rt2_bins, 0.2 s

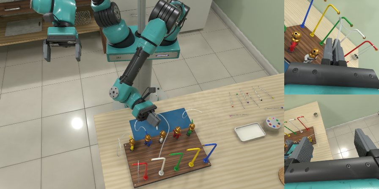R 604 -336 417, 90 -2 -43, 0 -100 4, 94. L 745 -4 156, 81 59 -1, 54 -73 42, 3. Camera 1186 -109 935, -60 6 -79, 9 100 1

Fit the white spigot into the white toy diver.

0 128 128 128 128 128 128 0 121 129 124 128 115 134 254
